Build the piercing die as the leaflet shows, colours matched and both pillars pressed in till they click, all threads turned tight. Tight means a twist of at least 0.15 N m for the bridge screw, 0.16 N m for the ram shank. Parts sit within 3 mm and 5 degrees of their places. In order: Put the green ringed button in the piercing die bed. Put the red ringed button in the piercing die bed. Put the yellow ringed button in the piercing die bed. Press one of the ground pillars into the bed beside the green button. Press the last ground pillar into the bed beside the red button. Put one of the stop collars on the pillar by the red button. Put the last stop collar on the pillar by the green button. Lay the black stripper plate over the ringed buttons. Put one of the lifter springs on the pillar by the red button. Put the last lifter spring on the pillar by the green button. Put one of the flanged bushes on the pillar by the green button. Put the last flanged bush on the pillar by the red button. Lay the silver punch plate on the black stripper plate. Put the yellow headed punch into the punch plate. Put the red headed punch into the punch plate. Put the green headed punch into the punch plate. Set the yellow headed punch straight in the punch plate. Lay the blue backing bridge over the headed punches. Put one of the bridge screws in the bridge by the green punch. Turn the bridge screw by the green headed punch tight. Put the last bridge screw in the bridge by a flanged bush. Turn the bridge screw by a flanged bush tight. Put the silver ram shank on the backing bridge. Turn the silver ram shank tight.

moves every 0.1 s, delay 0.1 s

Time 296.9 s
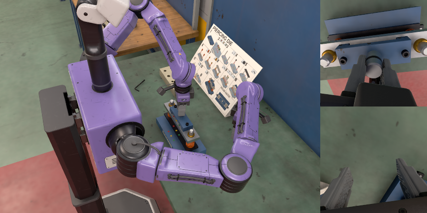C546 R574733443500600500446500416072e546682363 L516725464500600500486500401027e477639531

L501500499500583500500e509536516
L501500498500583500500e508535515
L501500498500583500500
L501500497500583500500e507535511
L500500497500583500500
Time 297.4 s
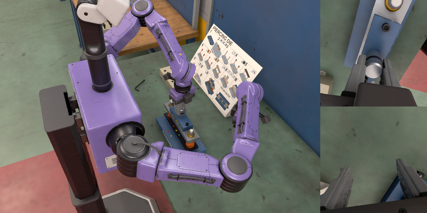C546 R574733443500600500446500416072e546682363 L517725465500600500410500457027e479650537

L500500497500583500500e506535507
L500500497500583500500
L499500497500583500500e505535505
L499500497500583500500
L499500497500583500500e504535503
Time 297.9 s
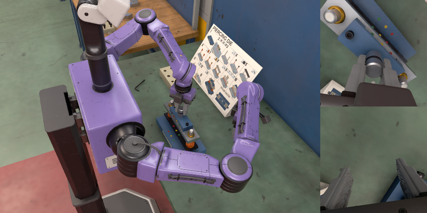C546 R575733443500600500446500416072e546682363 L517725465500600500420500560027e481662540

L498500498500583500500
L498500498500583500500e504535499
L498500498501583500500
L498500499501583500500e503535497
L498501499501583500500
